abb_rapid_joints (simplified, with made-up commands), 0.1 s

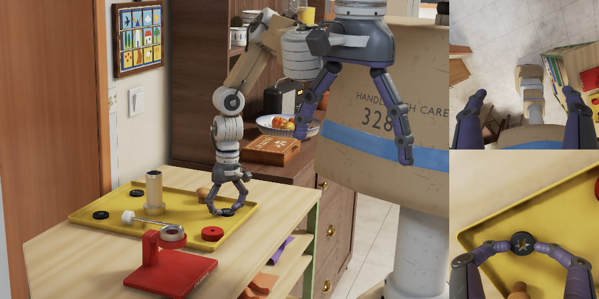R joints 78 130 -140 103 -30 -4 64, -75 -584 7, 0 0 -100, 99 -12 0, 35, tips 0 -29 130, 0 23 131. L joints 150 -12 -141 71 -39 75 -89, 403 68 434, 0 0 -100, 0 -100 0, 126, tips 0 75 146, 0 -74 147. Torso joints 638. Base. Camera 1030 451 633, -70 -66 -28, -69 72 2
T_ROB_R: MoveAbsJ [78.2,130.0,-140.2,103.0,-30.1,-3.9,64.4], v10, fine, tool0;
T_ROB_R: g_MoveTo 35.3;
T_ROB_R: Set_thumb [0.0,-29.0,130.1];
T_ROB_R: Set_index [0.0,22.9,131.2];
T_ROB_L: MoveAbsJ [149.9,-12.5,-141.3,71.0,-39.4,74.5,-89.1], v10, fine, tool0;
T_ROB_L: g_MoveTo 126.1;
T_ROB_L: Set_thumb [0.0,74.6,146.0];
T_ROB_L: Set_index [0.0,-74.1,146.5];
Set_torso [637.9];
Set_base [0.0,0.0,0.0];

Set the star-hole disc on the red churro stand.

T_ROB_R: MoveAbsJ [77.8,130.1,-139.8,103.3,-30.2,-3.8,64.4], v20, fine, tool0;
T_ROB_R: g_MoveTo 19.6;
T_ROB_R: Set_thumb [0.0,-25.0,129.1];
T_ROB_R: Set_index [0.0,17.9,128.2];
T_ROB_L: MoveAbsJ [149.8,-12.5,-141.3,70.9,-39.4,74.6,-89.1], v10, fine, tool0;
